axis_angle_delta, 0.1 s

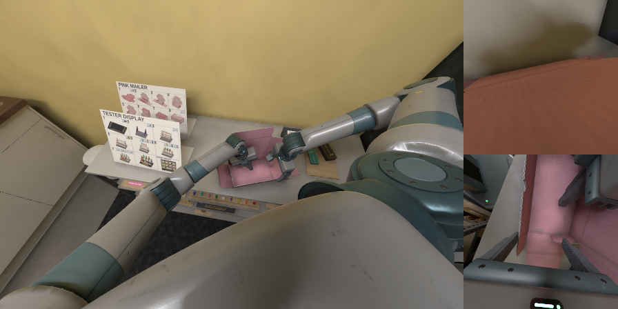R 347 -393 942, 11 -3 -99, 96 -25 12, 114. L 431 -304 885, -10 -35 -93, -25 -90 36, 0. Base. Head -26 57. Camera 112 -31 1656, 49 -24 -84, -44 -90 0

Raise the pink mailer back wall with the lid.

right position: 0.7 -0.3 -1.1; rotation: 0.09 1.00 0.00 2.8; gripper: 9.3
left position: 0.0 0.2 -1.4; rotation: 0.89 0.40 0.21 0.8; gripper: 0.0
base: 0.0 0.0 0.0
